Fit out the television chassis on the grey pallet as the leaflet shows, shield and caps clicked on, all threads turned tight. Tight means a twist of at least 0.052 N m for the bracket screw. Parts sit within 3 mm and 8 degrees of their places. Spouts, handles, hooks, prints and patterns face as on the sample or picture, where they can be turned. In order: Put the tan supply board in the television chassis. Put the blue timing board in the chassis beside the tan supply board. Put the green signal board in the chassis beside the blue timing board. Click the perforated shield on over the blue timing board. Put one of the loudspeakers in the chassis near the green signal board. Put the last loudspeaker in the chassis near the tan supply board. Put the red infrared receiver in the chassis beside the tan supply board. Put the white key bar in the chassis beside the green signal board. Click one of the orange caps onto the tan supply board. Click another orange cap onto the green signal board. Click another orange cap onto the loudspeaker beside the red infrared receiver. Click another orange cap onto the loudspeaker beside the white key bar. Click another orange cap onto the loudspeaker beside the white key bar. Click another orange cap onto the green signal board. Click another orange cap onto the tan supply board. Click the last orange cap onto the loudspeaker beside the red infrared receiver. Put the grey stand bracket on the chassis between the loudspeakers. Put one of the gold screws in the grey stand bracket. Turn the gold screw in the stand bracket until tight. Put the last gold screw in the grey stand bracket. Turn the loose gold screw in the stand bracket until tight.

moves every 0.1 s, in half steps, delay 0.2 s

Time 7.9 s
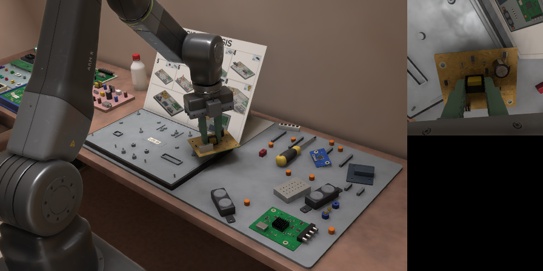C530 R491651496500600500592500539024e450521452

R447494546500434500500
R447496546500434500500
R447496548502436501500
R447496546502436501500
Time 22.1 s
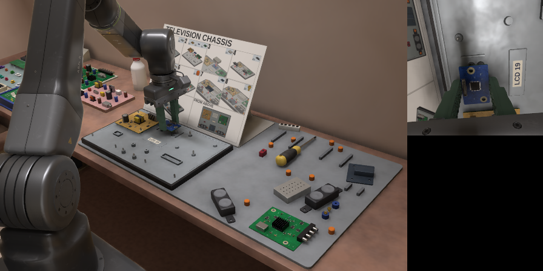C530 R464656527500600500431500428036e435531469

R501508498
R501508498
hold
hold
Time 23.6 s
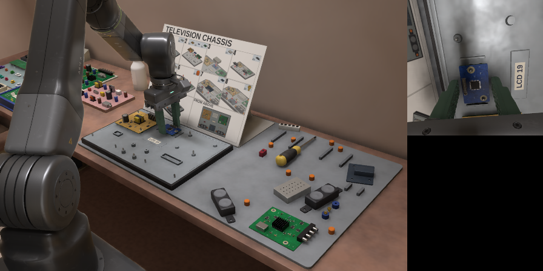C530 R464657527500600500431500428043e436532470

R540466433500480500500
R554482408500464500500
R563494396500454500500
R566500391498450499500
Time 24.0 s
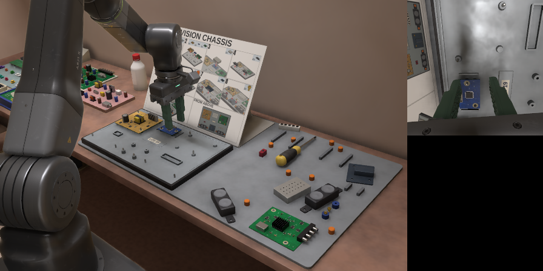C530 R470650516500600500440500420037e437525462

R567502389498448499500
R565502388500448500500
R564500390500448500500
R564502390498448499500
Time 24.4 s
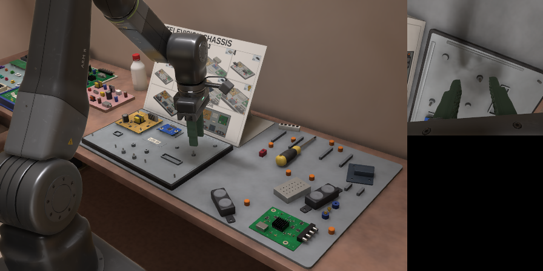C530 R485650492500600500474500403037e445519451

R566502391499446497500
R566502391501446498500
R566502391500448500500
R565502388498448499500
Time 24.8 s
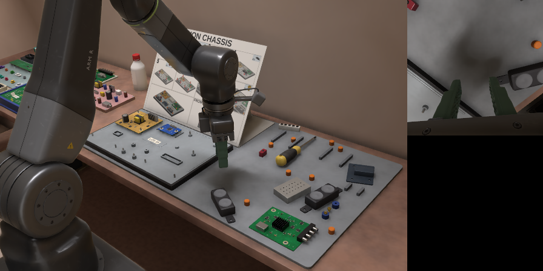C530 R499651468500600500515500401037e454516440

R566502391499448497500
R566502391499448497500
R561504400498452499500
R553506414498460499500
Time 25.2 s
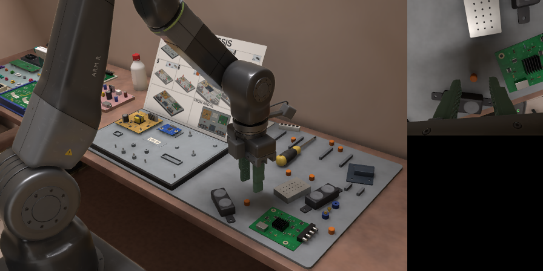C530 R514651444500600501552501414037e464516429

R538510439498474499500
R522516465498488499500
R509514484
hold
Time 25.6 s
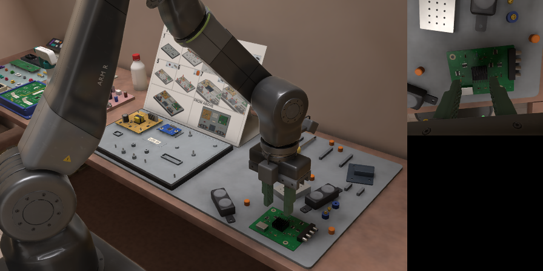C530 R523653428499600500571501429037e472517421

hold
hold
hold
hold
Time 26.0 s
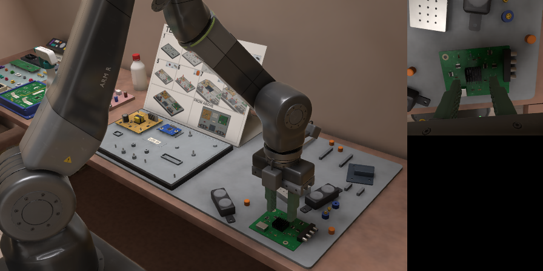C530 R525655426500600500572500431037e475519421

R497500503
hold
hold
R498500499
R498508499500498500500
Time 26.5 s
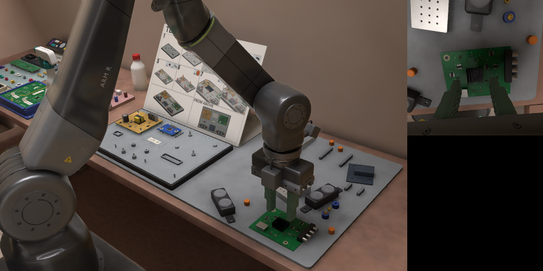C530 R525655427500600500572500430037e475519421

R497518501
R497526501
R498528499
R498524499
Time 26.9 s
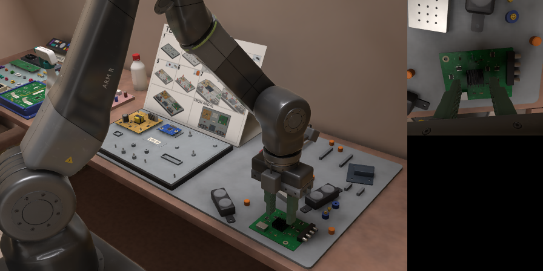C530 R525658427499600500572500431037e476520422

R498516499501500498482
hold
hold
hold
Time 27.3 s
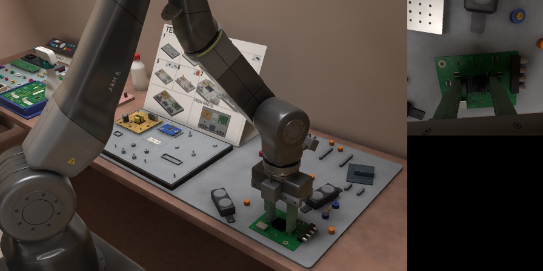C530 R524663427500600500572500431037e480523424

R498496499
R498482499
R494464504500500500494
R484454524
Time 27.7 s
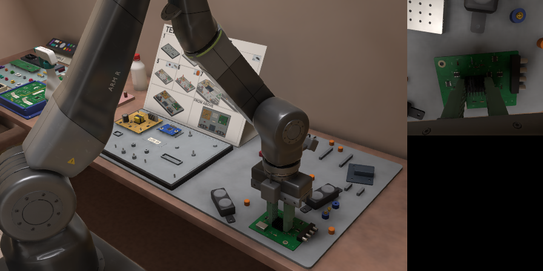C530 R524662427500600500573500431024e480523424

R469454551
R454468580
R442482601
R438490610
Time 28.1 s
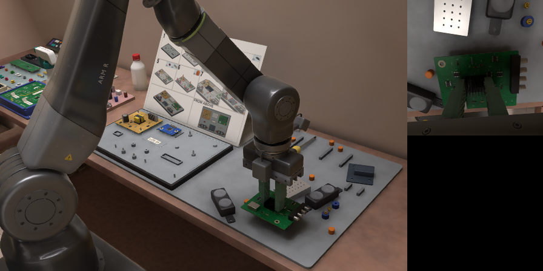C530 R520653435500600500572500431024e472518424

R435492612
R434492613
R434492613
R435494612
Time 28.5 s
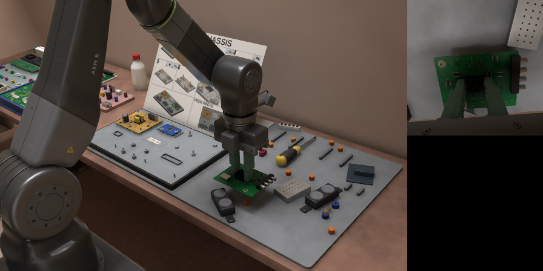C530 R508652456500600499572499431024e461516434

R437494612
R437494612
R438494610
R444498598
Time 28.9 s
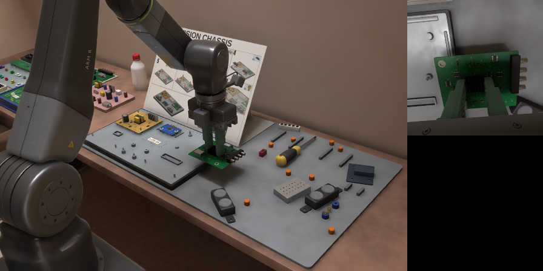C530 R492650484500600499572499431024e452518445

R454502580
R470508554
R483514528
R493510508
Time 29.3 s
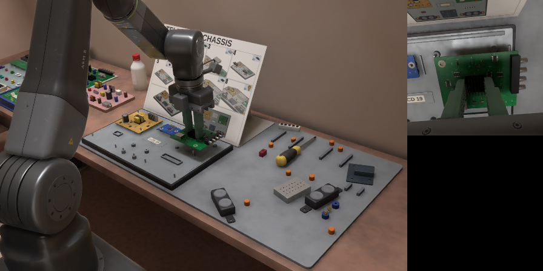C530 R481650504500600499573499431024e444521454

hold
R501498498
hold
hold
hold
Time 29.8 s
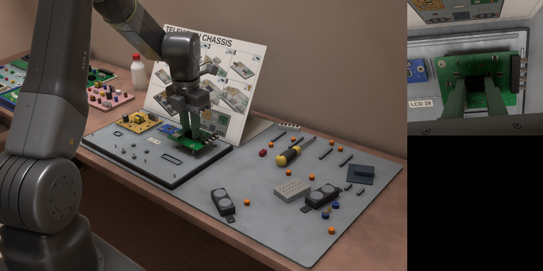C530 R479652506500600500572500431024e444523457

R501498498
R501498496
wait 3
R501500498
R501504498
R500508500
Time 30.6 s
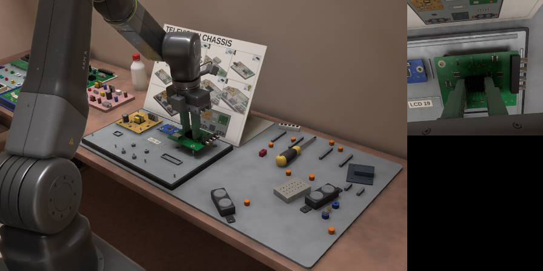C530 R480652506500600500573500431024e444523457

R500510500
R501508498
R501508498
R499508497
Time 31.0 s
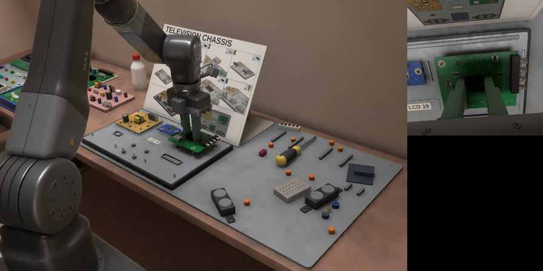C530 R480654506500600500573500431024e444524459

R499508497
R501510498
R501508498
hold
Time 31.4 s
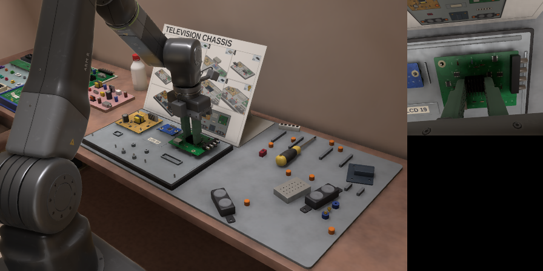C530 R480656506500600500573500431024e445525460

hold
R499500497500500500510
R499500497500500500507
hold
hold
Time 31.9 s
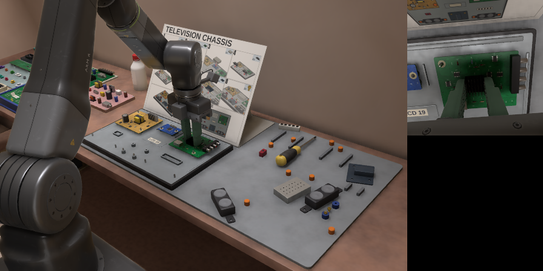C530 R480658506500600500573500431024e445526461

R501494498
R501478498
R504464495
R522458478
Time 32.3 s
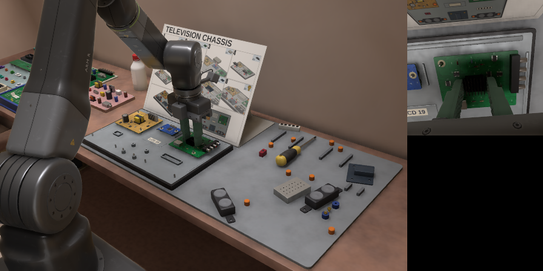C530 R480657506500600500573500431031e445526461

R545462458500502500528
R569478436500508500500
R584494420500512500500
R591502412500512500500
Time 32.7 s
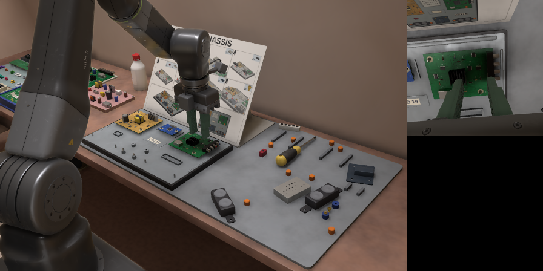C530 R487649500500600500572500430032e446521454

R592502410500512500500
R594504410500514500500
R593504412499514497500
R593506412499512497500
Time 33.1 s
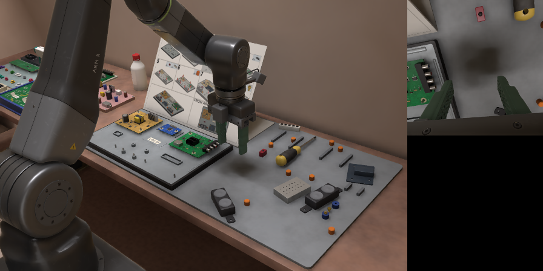C530 R507649481499600500564501424059e457520446

R590506415500512500500
R579508424500512500500
R564510438499508497500
R542514461499504497500
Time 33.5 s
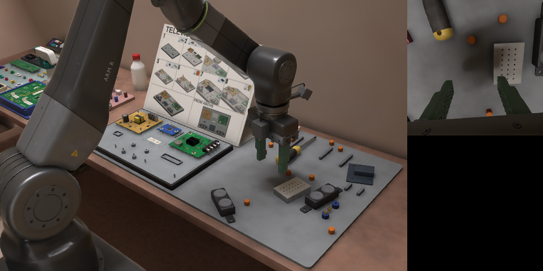C530 R527651462499600501556501417059e470522438

R521516479
hold
hold
R498498499
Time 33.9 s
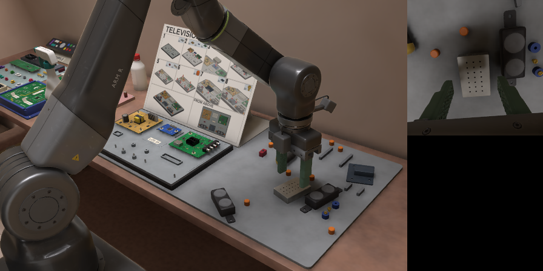C530 R536654454500600500554500416059e478526434

hold
R498502499
R497510501
R496520501
R497528501
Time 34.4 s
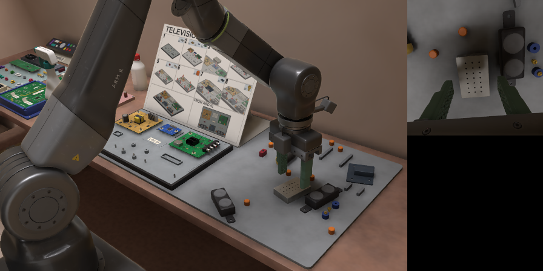C530 R536655454500600500554500416059e478526435

R498530499
R498522499
R498514499
hold
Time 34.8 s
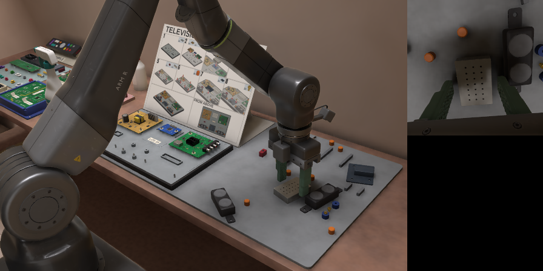C530 R535661454500600500554500416059e481529437

hold
R498498499500502500460
R498498499500502500460
R498498499500500500460
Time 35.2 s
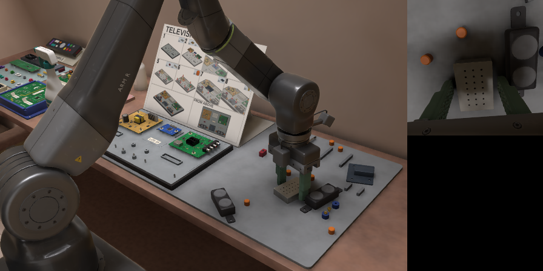C530 R535663454500600500554500416059e482530437

hold
R498498499500500500460
R500500500500500500490
R500500500500500500490
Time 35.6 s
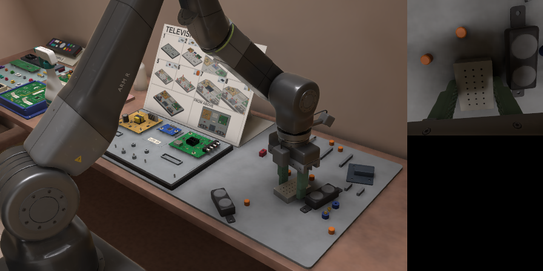C530 R535662454500600500554500416046e482530437

R500500500500500500490
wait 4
R498482499
R495464503
R479456519500504500500
R461456538500512500500
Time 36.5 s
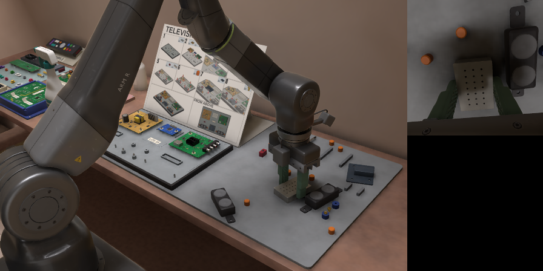C530 R535661454500600500553500416045e481529437

R436468562500526500500
R420482579500538500500
R413490588500546500500
R411494587500550500500
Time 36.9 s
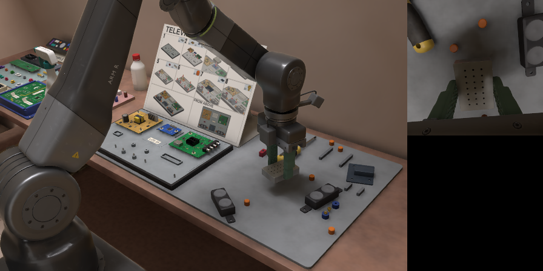C530 R527653463500600500544500410045e472524438

R409496588502550501500
R411496589502550501500
R411494589502552501500
R411494589502552501500
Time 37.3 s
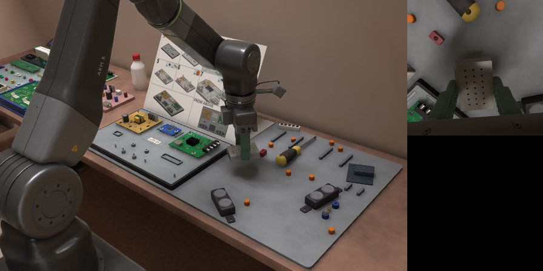C530 R510652480500600499514499401045e460522447

R411496589502552501500
R411496587500552500500
R413496588500550500500
R416496586502550501500
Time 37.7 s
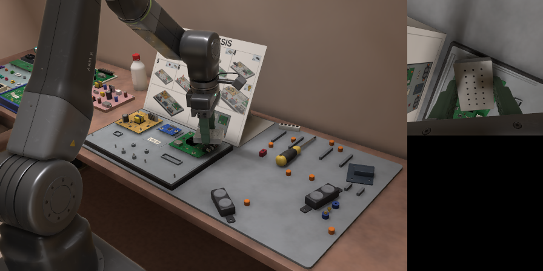C530 R488651502500600500470500405045e448523455

R424498574502544501500
R437502560502534501500
R460508540502518501500
R479514521501506503500
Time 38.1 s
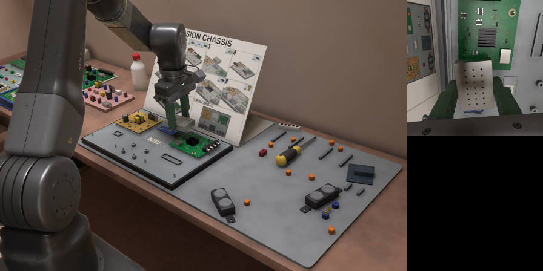C530 R470650521500600499438500422045e438526463

R494510506
R498502499500500500500
hold
hold
